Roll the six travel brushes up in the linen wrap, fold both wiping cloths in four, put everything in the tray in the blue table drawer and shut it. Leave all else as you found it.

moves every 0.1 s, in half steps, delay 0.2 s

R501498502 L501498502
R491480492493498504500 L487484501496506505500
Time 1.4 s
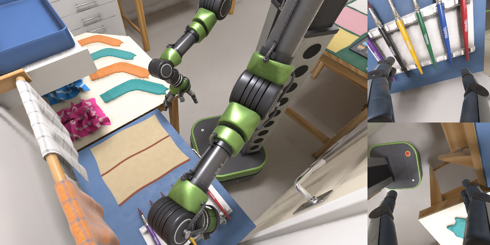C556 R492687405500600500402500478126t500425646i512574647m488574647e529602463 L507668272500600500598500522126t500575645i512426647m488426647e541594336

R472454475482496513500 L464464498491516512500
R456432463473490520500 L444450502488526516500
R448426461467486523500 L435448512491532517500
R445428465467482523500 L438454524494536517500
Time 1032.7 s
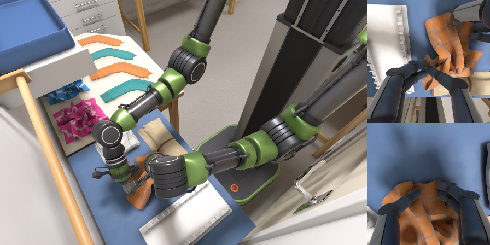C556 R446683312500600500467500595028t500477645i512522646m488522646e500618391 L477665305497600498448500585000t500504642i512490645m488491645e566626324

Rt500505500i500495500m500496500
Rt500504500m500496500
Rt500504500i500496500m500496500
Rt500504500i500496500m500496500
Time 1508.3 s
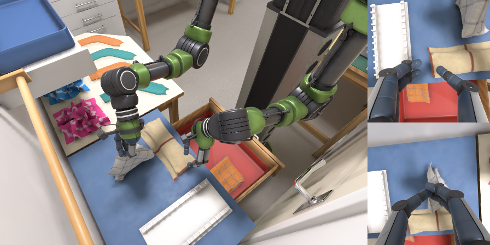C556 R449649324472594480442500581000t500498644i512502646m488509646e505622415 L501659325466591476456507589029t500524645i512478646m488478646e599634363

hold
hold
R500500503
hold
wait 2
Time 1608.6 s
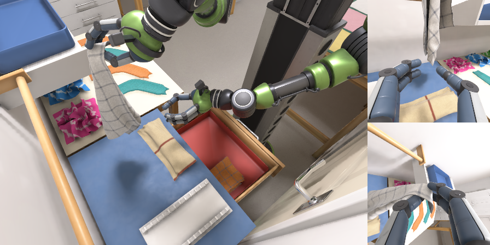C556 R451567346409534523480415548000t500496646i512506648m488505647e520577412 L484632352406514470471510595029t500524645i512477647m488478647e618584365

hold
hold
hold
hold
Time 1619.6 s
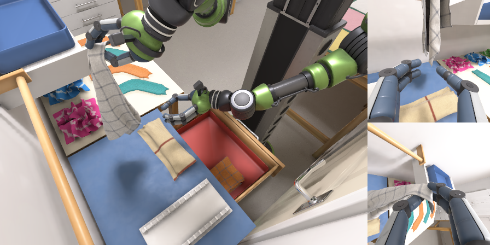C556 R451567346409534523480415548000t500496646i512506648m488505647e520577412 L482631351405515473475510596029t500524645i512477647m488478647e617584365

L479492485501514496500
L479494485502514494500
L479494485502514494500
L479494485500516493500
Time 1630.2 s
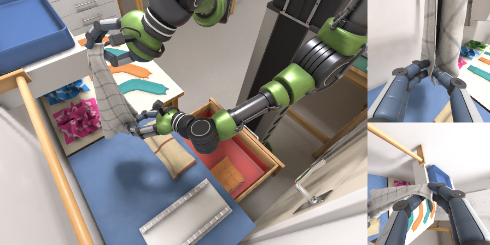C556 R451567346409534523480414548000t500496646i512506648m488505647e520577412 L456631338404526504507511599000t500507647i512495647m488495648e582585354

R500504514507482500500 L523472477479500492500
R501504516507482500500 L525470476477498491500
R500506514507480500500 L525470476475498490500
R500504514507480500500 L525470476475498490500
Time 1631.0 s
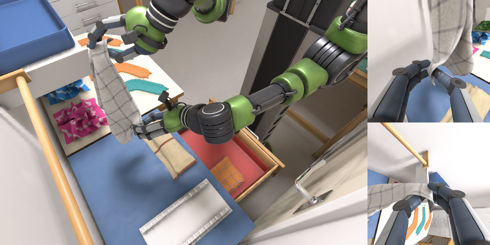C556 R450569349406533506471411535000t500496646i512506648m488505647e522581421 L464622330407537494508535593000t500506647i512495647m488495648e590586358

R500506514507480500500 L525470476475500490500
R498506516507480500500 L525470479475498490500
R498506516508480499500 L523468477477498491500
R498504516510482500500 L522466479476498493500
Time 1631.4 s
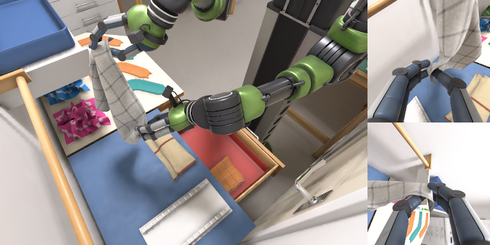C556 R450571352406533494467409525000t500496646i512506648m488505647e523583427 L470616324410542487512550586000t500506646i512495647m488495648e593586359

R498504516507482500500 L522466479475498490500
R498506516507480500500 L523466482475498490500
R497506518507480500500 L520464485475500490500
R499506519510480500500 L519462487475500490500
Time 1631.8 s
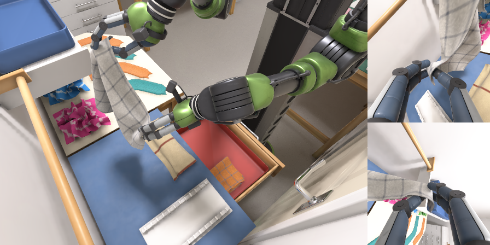C556 R449572354407533486464408517000t500496646i512506648m488505647e524584430 L473611320412544481514561578000t500506646i512495647m488495648e594587360

R497506518510482500500 L516460487475500490500
R498506516508482499500 L515460489475498490500
R498508516507480500500 L514460490474498491500
R497508518507480500500 L514460490474498491500
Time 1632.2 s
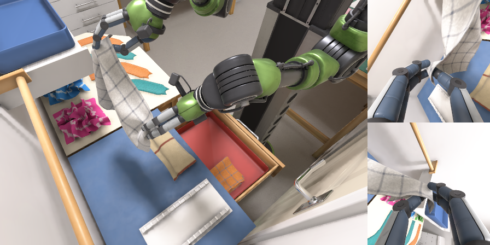C556 R449573357410535476462408506000t500496646i512506648m488505647e525585436 L477603317416547473518572567000t500506646i512495647m488495648e594587360

R496506519507480500500 L516458492475498490500
R496506519508480499500 L515456493475498490500
R497506518510480500500 L515456493475498490500
R497506518509482501500 L513458495475500490500
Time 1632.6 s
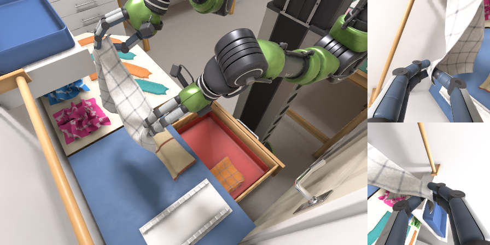C556 R448575359414537466462408497000t500496646i512506648m488506647e526586440 L479596315419547465522580555000t500506646i512495647m488495647e594587360

R497506518507482500500 L512458494477500491500
R497506518507480500500 L513458492477500491500
R497506518508480499500 L513456492475498490500
R496506519510480500500 L515458493475498490500
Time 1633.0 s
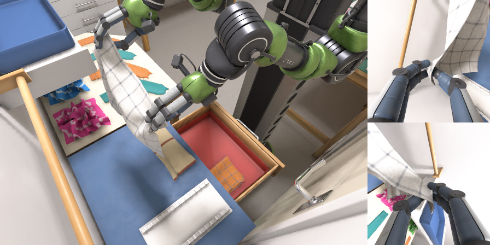C556 R447576362418539457463408488000t500496646i512506648m488505647e527586443 L482588313422546458527586543000t500506646i512495647m488495647e592586359

R497506518507482500500 L513460495475498490500
R498506516507484500500 L513464495479498492500
R498504513504488501500 L511468495482498494500
R499502509504490501500 L508478496488500496500
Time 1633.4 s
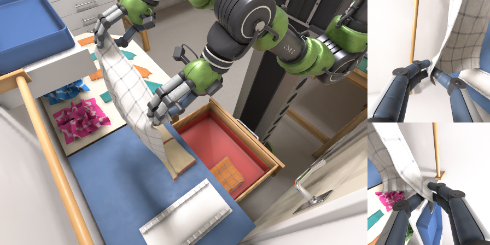C556 R446577365423541451465409480000t500496646i512506648m488505647e527586445 L484582312425544451532589531000t500506646i512495647m488495647e590586359

L504486498492500497500
hold
hold
hold
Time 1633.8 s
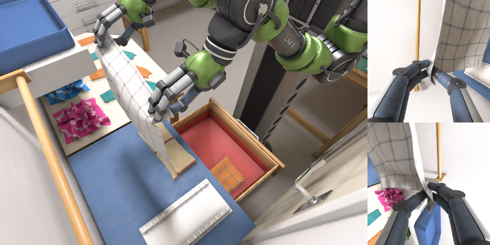C556 R446578366426542447466409475000t500496646i512506648m488505647e528586446 L485578311426542448534591525000t500506646i512495647m488495647e589586359

hold
hold
hold
hold
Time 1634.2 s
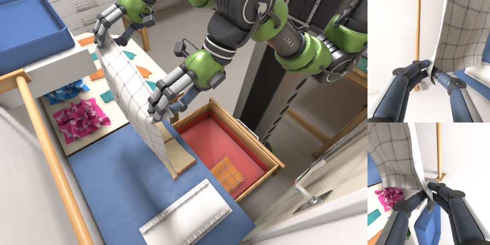C556 R446578366426542448466409475000t500496646i512506648m488505647e528586446 L485578311426542447535591525000t500506646i512495647m488495647e588586359

hold
hold
hold
hold
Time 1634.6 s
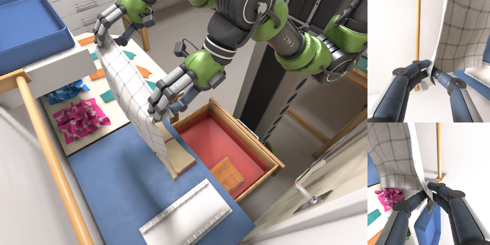C556 R446578366426542448466409475000t500496646i512506648m488505647e528586446 L485578311426542447535591525000t500506646i512495647m488495647e588586359

hold
hold
hold
hold
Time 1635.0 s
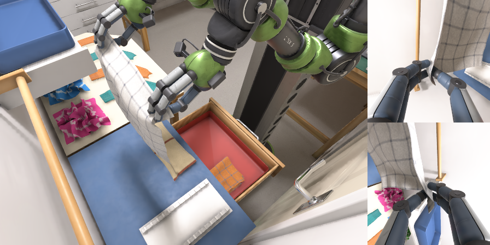C556 R446578366426542448466409475000t500496646i512506648m488505647e528586446 L485578311426542447535591525000t500506646i512495647m488495647e588586359

hold
hold
hold
hold
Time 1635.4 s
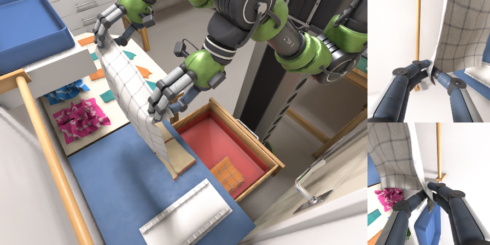C556 R446578366426542448466409475000t500496646i512506648m488505647e528586446 L485578311426542447535591525000t500506646i512495647m488495647e588586359

R502500501 L503500502
R502506501e498508499 L503506502e500508500
R503518502e498520499 L502518501e498520499
R503532502e498534499 L502532501e498534499
R502544501e498544499 L502542501e498544499
R502554501e502550501 L502554501e502550501
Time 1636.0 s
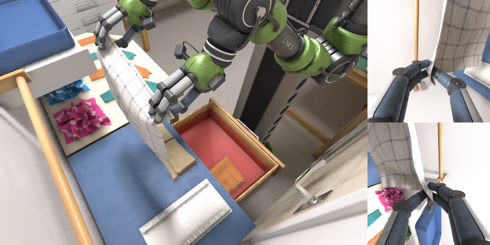C556 R446580366426542448466409475000t500496646i512506648m488505647e528588446 L485581311426542448535591525000t500506646i512495647m488495647e589587359

R502560501e502552504 L502560501e506552502
R502556501e503550502 L502558501e504550501
R502552501e500548500 L503550502e502548501
R503548502e500548500 L503548502e500548500
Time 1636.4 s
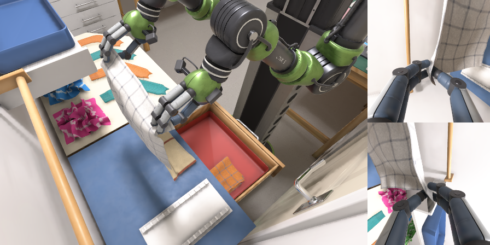C556 R446592366426542448466409475000t500496646i512506648m488505647e528598446 L485592311426542447535591525000t500506646i512495647m488495647e589598359

R503546502e498550499 L502546501e498548499
R502546501e498550499 L502546501e498550499
R502548501e498550499 L502548501e498550499
R502550501e498550499 L502550501e500550500
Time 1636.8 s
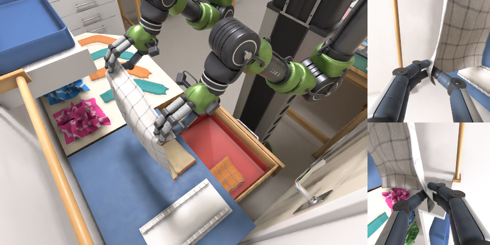C556 R446599366426542448466409475000t500496646i512506648m488505647e529605446 L485600311426542447535591525000t500506646i512495647m488495647e589605359

R502550501e498550499 L502550501e500550500
R502548501e498550499 L502548501e498550499
R502546501e497550498 L502546501e498550499
R502546501e498550499 L502546501e498550499
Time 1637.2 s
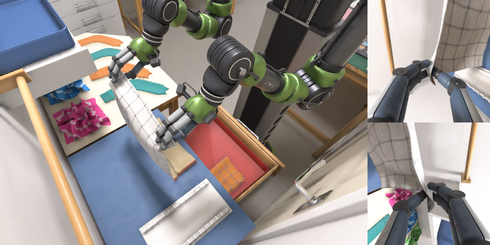C556 R446609366426542448466409475000t500496646i512506648m488505647e529614446 L485609311426542447535591525000t500506646i512495647m488495647e589614359

R502546501e498550499 L502546501e498550499
R502548501e498550499 L502548501e500550500
R502548501e498550499 L502548501e498550499
R502544501e497550498 L503542500e496550499
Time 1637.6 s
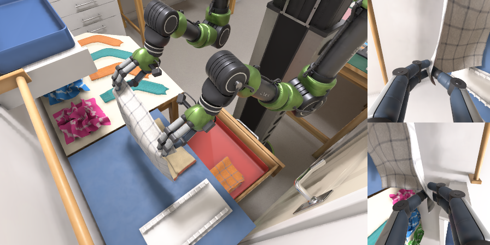C556 R446618366426542448466409475000t500496646i512506648m488505647e528623446 L485618311426542447535591525000t500506646i512495647m488495647e589623359

R502532501e493546493 L503532500e492546497
R502518501e495530494 L502518501e492530497
hold
hold
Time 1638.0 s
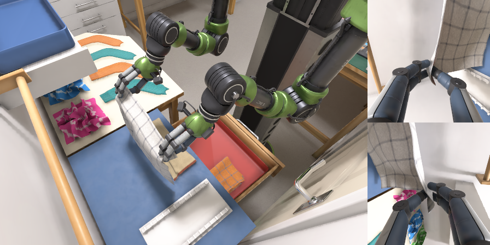C556 R446625366426542448466409475000t500496646i512506648m488505647e528632446 L485625311426542447534591525000t500506646i512495647m488495647e589632359

R503500502
hold
hold
hold
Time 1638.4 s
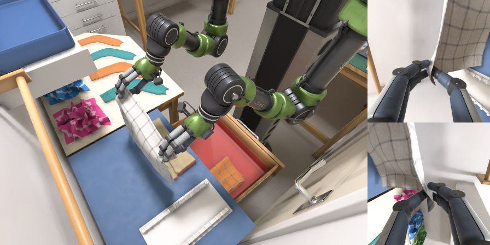C556 R446625366426542448466409475000t500496646i512506648m488505647e528634445 L485626311426542447534591525000t500506646i512495647m488495647e588634359

hold
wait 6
R502504501 L503504500
R500510500 L503510500
R497518500 L501518498
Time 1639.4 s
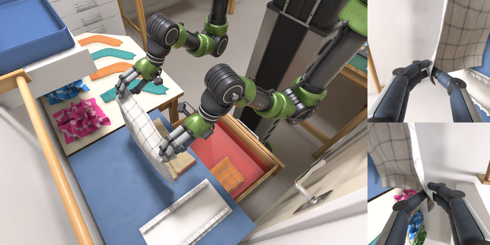C556 R446626366426542448466409475000t500496646i512506648m488505647e528634446 L485626311426542447535591525000t500506646i512495647m488495647e588634359

R496522499 L500522497
R492526497500500497500 L495526494
R487526494 L490526490
R481524489501500498500 L484524488501500498500
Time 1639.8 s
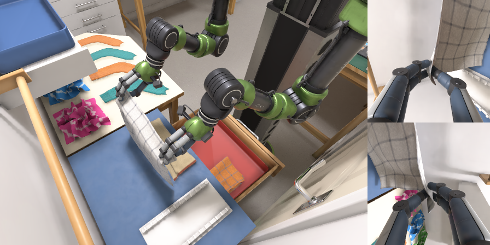C556 R445630365426542448466409475000t500496646i512506648m488505647e529634447 L484630310426542447535591525000t500506646i512495647m488495647e590634359

R480522486501500498500 L480520486
R479520485501500498500 L479518485501500498500
R479518485501500498500 L477518484501500498500
R477516484502498497500 L479518485502500497500
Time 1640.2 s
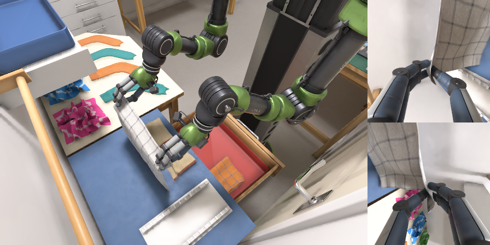C556 R441634363427544448464410475000t500496646i512506648m488505647e527634445 L481634308427543448535590525000t500506646i512495647m488495647e588634358

R479516485 L479516485
R477516484502500497500 L477516484502500497500
R477518484 L477518484
R477518484502500497500 L477516484502500497500
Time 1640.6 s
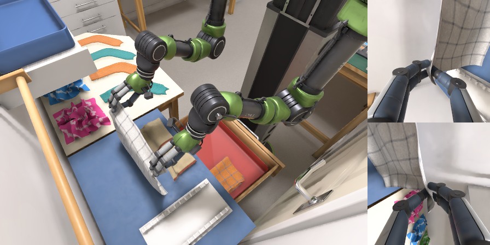C556 R438637360428545448463411474000t500496646i512506648m488505647e524633442 L477637305427545448537589526000t500506646i512495647m488495647e585633357

R477516484 L479518485
R479516485502500497500 L477516484502500497500
R479516485502500497500 L477516484502500497500
R477516484502500497500 L477516484502500497500
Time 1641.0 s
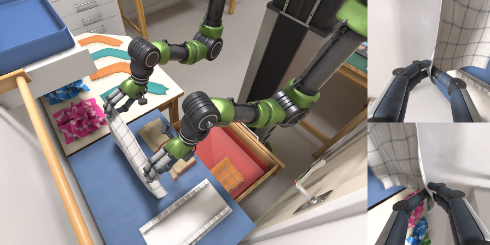C556 R433641357429548449461412472000t500496646i512506648m488505647e520632438 L472641302428547449539588528000t500506646i512495647m488495647e579632354

R477518484502500497500 L477518484502500497500
R477516484502500497500 L479518485
R479518485502500497500 L479516485502500497500
R477516484502500497500 L479516485
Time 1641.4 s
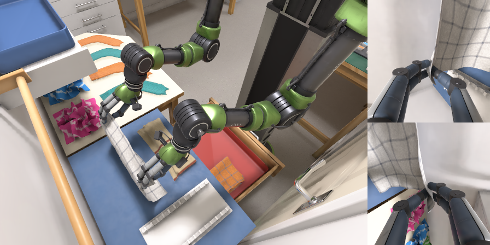C556 R429644354429550449459413471000t500496646i512506648m488505647e518632436 L468644299429549449540587529000t500506646i512495647m488495647e576631353

R479516485 L478516482502500497500
R479516485502500497500 L480516483502500497500
R480514486 L480514486
R484512491 L485510490501500498500
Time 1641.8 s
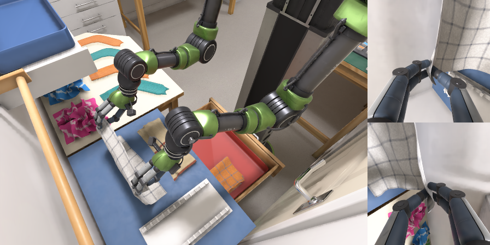C556 R424648350431552450458415470000t500496646i512506648m488505647e513630431 L463648295430552450542586530000t500506646i512495647m488495647e571630350

R489506495501500498500 L490508493
R495504497 L495504497
hold
hold
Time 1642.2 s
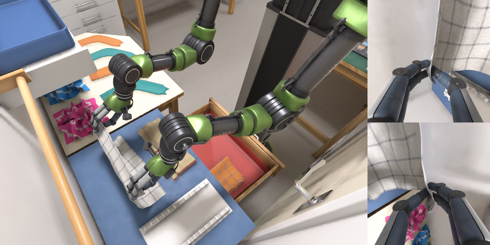C556 R421650349431553451457415469000t500496646i512506648m488505647e511629430 L461650294431553450543585531000t500506646i512495647m488495647e568629349

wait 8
L498498499
R498500499 L495500497501500498500
R495502497 L489500492
R493504495501500498500 L485500490
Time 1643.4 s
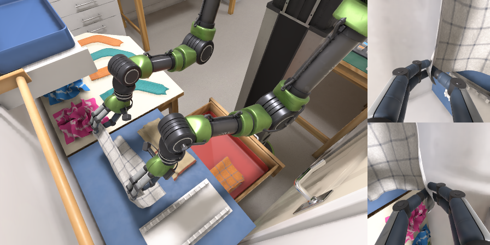C556 R421650348431553451456415469000t500496646i512506648m488505647e511629429 L460650293431553450543585531000t500506646i512495647m488495647e567628349

R492506494 L480500486501500498500
R490508493501500498500 L480502486
R489512492501500498500 L480506486502500497500
R487514491502500497500 L484514488
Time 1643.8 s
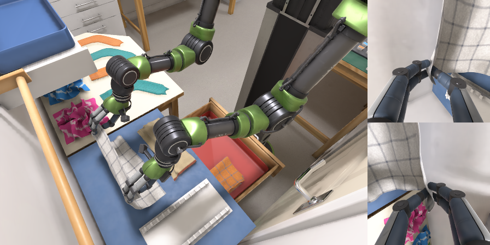C556 R420651347432554451456416469000t500496646i512506648m488505647e510628428 L458650291431554451544584531000t500506646i512495647m488495647e565627347

R485516490502500497500 L485516490502500497500
R485518490502500497500 L490520490502500497500
R487520491502500497500 L490520490502500497500
R487520491502500497500 L490522493502500497500
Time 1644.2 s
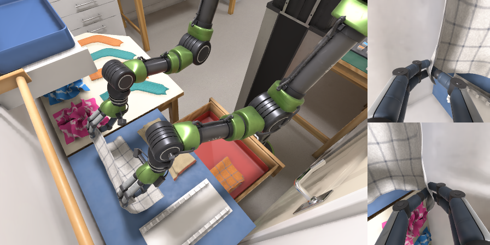C556 R417653346433556452454417468000t500496646i512506648m488505647e507627426 L454653289432556452545583532000t500506646i512495647m488495647e561625345

R487520491502500497500 L492522494502500497500
R485520490502500497500 L492520494502500497500
R485520490502500497500 L492520494502500497500
R487520491502500497500 L492520494502500497500
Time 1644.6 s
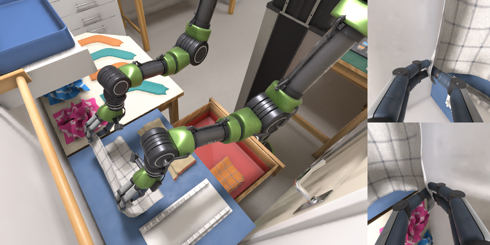C556 R414658343434558453453419466000t500496646i512506648m488505647e504625423 L452657287434558453547581534000t500506646i512495647m488495647e558624343

R489522492502500497500 L492522494502500497500
R487520491502500497500 L492522494502500497500
R489522492503500495500 L493524495503500495500
R487522494503500495500 L495524497503500495500
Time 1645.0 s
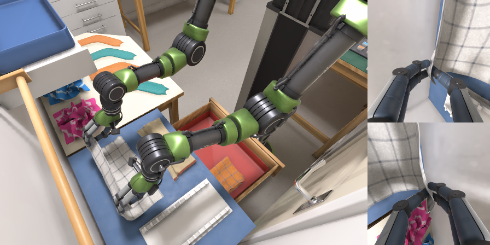C556 R412662342435560454451420465000t500496646i512506648m488505647e502624421 L450661286435560453549580535000t500506646i512495647m488495647e556623342

R490520493503500495500 L495524497503500495500
R492520494 L497522498
R493514495502500497500 L497518498502500497500
R495510497 L500514500
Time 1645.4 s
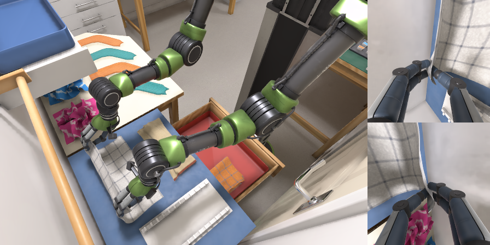C556 R409666340437563455449422464000t500496646i512506648m488505647e498621419 L449666285437563455551578537000t500506646i512495647m488495647e553621341

hold
hold
hold
hold
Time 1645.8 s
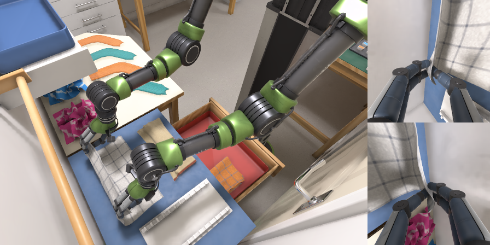C556 R408669339438564456448423463000t500496646i512506648m488505647e497620417 L448669285438564455552577537000t500506646i512495647m488495647e552620340

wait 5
R502502504 L504500501
R504504505501500498500 L506504502501500498500
R507508507 L511508505
R509510509501500498500 L514510508
R511514513502500497500 L517514510501500498500
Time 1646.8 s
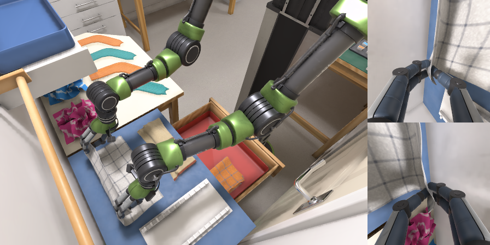C556 R408669339438565456447424463000t500496646i512506648m488505647e497620417 L448669285438565455552576538000t500506646i512495647m488495647e552620340

R511514513 L517516510502500497500
R512516514502500497500 L519514511
R514514512 L519514511502500497500
R515512513502500497500 L521512512502500497500
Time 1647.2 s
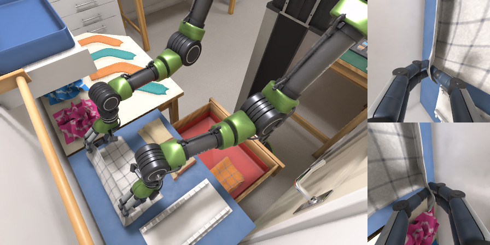C556 R410672341439566456446425462000t500496646i512506648m488505647e497621418 L451672286439566456553575539000t500506646i512495647m488495647e554621341

R515510513 L521510512502500497500
R517510514502500497500 L520510514502500497500
R517508514 L520510514
R518508513502500497500 L521508515502500497500
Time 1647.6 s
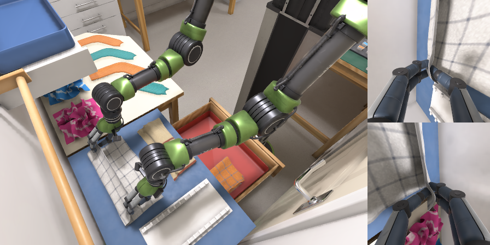C556 R412675343440568457445427461000t500496646i512506648m488505647e499622419 L454675289440568457555574540000t500506646i512495647m488495647e556623342

R518508513 L522508513
R518508513502500497500 L522508513502500497500
R520508514502500497500 L522508513
R520508514 L522508513502500497500
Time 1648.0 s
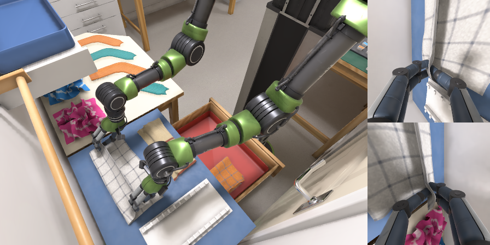C556 R415676345442569458443428460000t500496646i512506648m488506647e501623421 L458676291441569458556572541000t500506646i512495647m488495647e559624344

R520508514502500497500 L522508513
R518506516 L521506515502500497500
R518506516 L521506515
R521506515501500498500 L521506515
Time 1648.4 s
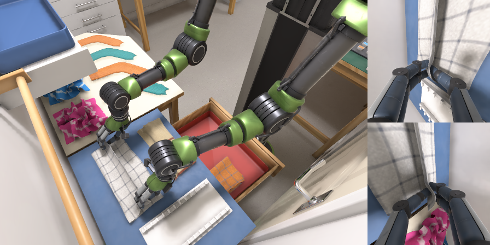C556 R419678348443571459442430459000t500496646i512506648m488506647e503625423 L462678294443571459557571542000t500506646i512495647m488495647e562626345

R521506515502500497500 L522506513501502498500
R520506514 L522506513502502497500
R518506513 L521506512
R515504510 L516504509
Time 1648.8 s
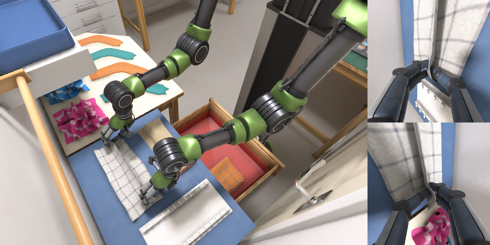C556 R423680351444573460441431458000t500496646i512506648m488506647e506627426 L466680297444572460559569542000t500506646i512495647m488495647e566628347

R511502508501500498500 L511502508
hold
hold
hold
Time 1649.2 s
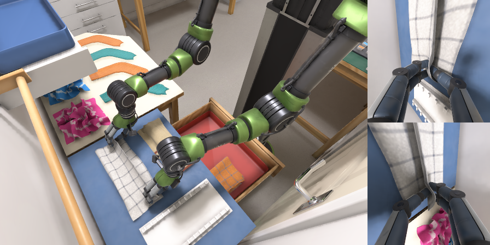C556 R425681352445573460440432458000t500496646i512506648m488506647e507627427 L468681298444573461559568542000t500506646i512495647m488495647e568628348

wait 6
Rt500511494i500490495m500491496 Lt500488494i500509496m500509496
R500498503t500499497i500500497m500501498 Lt500500497i500499498m500498498
Rt500488499i500509499m500510499 Lt500510499i500490499m500489499
Rt500485500i500512500m500512500 Lt500513499i500488499m500487499
Rt500485501i500512501m500512501 Lt500513501i500488500m500487500
